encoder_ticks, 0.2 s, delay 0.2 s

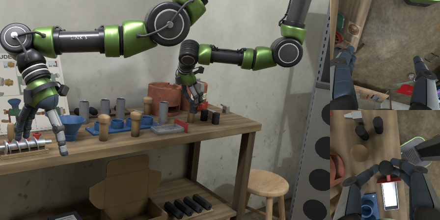R joints -26 0 91 -42 -83 -135, 437 -157 110, -22 -34 -92, -90 43 5, 23, tips 0 -20 144, 12 20 146, -12 21 146. L joints 41 32 53 -28 -115 -46, 441 594 138, 0 0 -100, -100 0 0, 126, tips 0 75 145, 12 -74 147, -12 -74 147. Torso joints 835. Base. Camera -224 1122 457, 51 -82 -26, -84 -54 8
1747,2046,3082,1570,1106,513,23,0,-20,144,12,20,146,-12,21,146,2512,2415,2648,1735,743,1528,126,0,75,145,12,-74,147,-12,-74,147,835,0,0,2048

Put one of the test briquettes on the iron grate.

1871,2221,3003,1574,1007,462,8,0,-7,139,12,8,143,-12,10,142,2512,2413,2651,1735,742,1527,126,0,75,145,12,-74,147,-12,-74,147,835,0,0,2048
